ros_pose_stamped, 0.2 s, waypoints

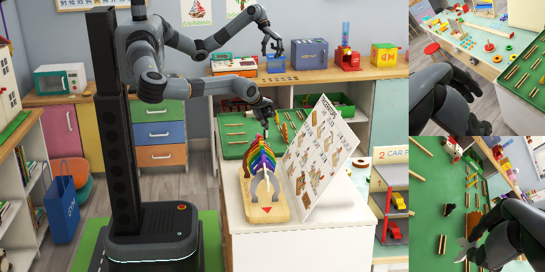R 549 -278 110, 30 -8 -95, 43 90 6, 0, tips 16 33 123, 24 55 125, 6 44 64, -14 42 57. L 633 275 255, -22 -24 -95, -92 36 12, 42, tips 17 -17 124, 26 -76 125, 6 -76 124, -13 -40 66. Base. Camera 343 -1961 814, -2 92 -40, 100 0 -6
right_pose: {position: {x: 0.5492, y: -0.2775, z: 0.1104}, orientation: {x: 0.225, y: 0.961, z: -0.004, w: 0.159}}
right_gripper: {position: 0.0002}
right_thumb: {thumb_x: 0.0165, thumb_y: 0.0328, thumb_z: 0.1230}
right_index: {index_x: 0.0242, index_y: 0.0550, index_z: 0.1247}
right_middle: {middle_x: 0.0056, middle_y: 0.0440, middle_z: 0.0638}
right_ring: {ring_x: -0.0135, ring_y: 0.0422, ring_z: 0.0565}
left_pose: {position: {x: 0.6331, y: 0.2747, z: 0.2547}, orientation: {x: 0.563, y: -0.810, z: 0.039, w: 0.160}}
left_gripper: {position: 0.0423}
left_thumb: {thumb_x: 0.0170, thumb_y: -0.0174, thumb_z: 0.1237}
left_index: {index_x: 0.0262, index_y: -0.0762, index_z: 0.1250}
left_middle: {middle_x: 0.0056, middle_y: -0.0763, middle_z: 0.1245}
left_ring: {ring_x: -0.0131, ring_y: -0.0404, ring_z: 0.0662}
base: {forward: 0.0000, left: 0.0000, turn_left: 0.000}

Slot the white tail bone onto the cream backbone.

right_pose: {position: {x: 0.5427, y: -0.2983, z: 0.1214}, orientation: {x: 0.300, y: 0.940, z: -0.013, w: 0.160}}
right_thumb: {thumb_x: 0.0195, thumb_y: 0.0427, thumb_z: 0.1201}
right_index: {index_x: 0.0232, index_y: 0.0449, index_z: 0.1205}
right_middle: {middle_x: 0.0056, middle_y: 0.0441, middle_z: 0.0637}
right_ring: {ring_x: -0.0134, ring_y: 0.0423, ring_z: 0.0564}
left_pose: {position: {x: 0.6330, y: 0.2747, z: 0.2548}, orientation: {x: 0.563, y: -0.810, z: 0.039, w: 0.160}}
left_gripper: {position: 0.0422}
left_thumb: {thumb_x: 0.0169, thumb_y: -0.0170, thumb_z: 0.1237}
left_index: {index_x: 0.0267, index_y: -0.0762, index_z: 0.1250}
left_middle: {middle_x: 0.0056, middle_y: -0.0768, middle_z: 0.1244}
left_ring: {ring_x: -0.0132, ring_y: -0.0404, ring_z: 0.0663}
